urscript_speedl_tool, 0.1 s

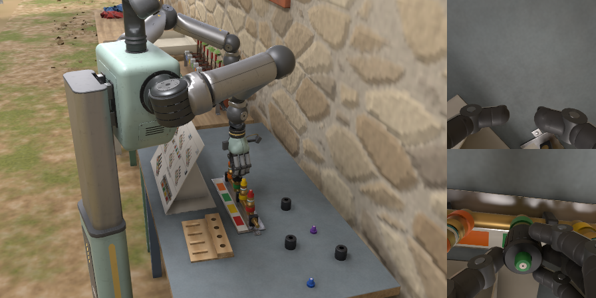R 48 890 1576, 1 100 -1, 43 -1 -90, 31, tips 0 -23 145, 23 16 145, 0 25 147, -23 17 146. L 37 808 1943, 1 100 0, 91 -1 -41, 20, tips 0 20 129, 23 -102 129, 0 -18 130, -23 -102 129. Base. Camera 1006, 0 45 89, 100 0 0

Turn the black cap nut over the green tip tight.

speedl(in_tool([0.004, -0.003, 0.004, 0.00, 0.02, 1.98]), a=5) # right
rq_move(224) # right
set_thumb([0.000, 0.000, 0.000]) # right
set_index([0.000, 0.000, 0.000]) # right
set_middle([0.000, 0.013, 0.001]) # right
set_ring([0.000, 0.000, 0.000]) # right
speedl(in_tool([0.000, 0.000, 0.000, 0.00, 0.00, 0.00]), a=5) # left
rq_move(214) # left
set_thumb([0.000, 0.000, 0.000]) # left
set_index([0.000, 0.000, 0.000]) # left
set_middle([0.000, 0.000, 0.000]) # left
set_ring([0.000, 0.000, 0.000]) # left
set_base([0.000, 0.000, 0.00])
